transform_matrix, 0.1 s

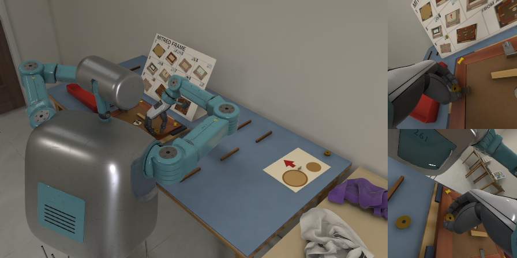R 469 9 51, 1 -1 -100, -68 73 -1, 18, tips 15 30 124, 23 63 125, 7 64 125. L 564 253 51, -1 1 -100, -97 -24 0, 19, tips 15 -29 125, 24 -63 125, 7 -63 125. Base. Camera -614 -684 973, 73 35 -58, 44 -90 0
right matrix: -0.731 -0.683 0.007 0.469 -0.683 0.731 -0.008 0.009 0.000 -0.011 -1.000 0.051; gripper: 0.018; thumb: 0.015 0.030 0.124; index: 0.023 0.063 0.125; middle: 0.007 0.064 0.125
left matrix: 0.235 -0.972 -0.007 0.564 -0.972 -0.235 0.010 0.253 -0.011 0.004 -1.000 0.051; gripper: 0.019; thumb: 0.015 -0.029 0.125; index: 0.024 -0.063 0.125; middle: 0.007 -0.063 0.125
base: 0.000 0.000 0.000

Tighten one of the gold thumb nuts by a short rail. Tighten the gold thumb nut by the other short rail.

right matrix: -0.961 -0.278 0.001 0.470 -0.278 0.961 -0.002 0.010 -0.001 -0.002 -1.000 0.051; gripper: 0.003; thumb: 0.016 0.039 0.122; index: 0.023 0.061 0.125; middle: 0.007 0.058 0.123
left matrix: -0.239 -0.971 -0.001 0.564 -0.971 0.239 0.003 0.253 -0.002 0.002 -1.000 0.050; gripper: 0.003; thumb: 0.015 -0.040 0.122; index: 0.023 -0.059 0.125; middle: 0.007 -0.060 0.124
